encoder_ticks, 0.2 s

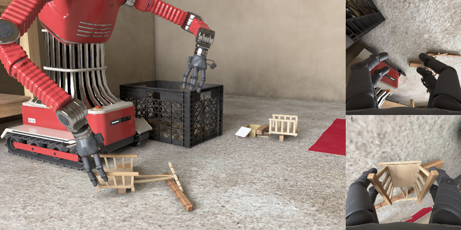R joints 43 52 -50 74 90 -45 -131, 460 -353 96, 4 44 -90, -57 74 34, 114, tips 18 -65 148, 18 65 148, -18 60 148, -18 -58 148. L joints 93 45 -84 101 -99 74 14, 547 167 321, -18 -22 -96, 77 -64 0, 66, tips 18 41 146, 18 -41 146, -18 -41 147, -18 40 146. Torso joints 6. Camera 1240 -1190 511, -49 85 -20, 86 50 -1
2536,2641,1474,2889,3069,1542,557,114,18,-65,148,18,65,148,-18,60,148,-18,-58,148,3101,2560,1092,3200,923,2890,2207,66,18,41,146,18,-41,146,-18,-41,147,-18,40,146,6

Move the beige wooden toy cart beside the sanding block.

2505,2665,1498,2872,3117,1535,482,99,18,-53,151,18,47,152,-18,28,149,-18,-28,149,3101,2560,1092,3200,923,2890,2207,66,19,42,146,18,-41,146,-18,-41,147,-18,41,146,6
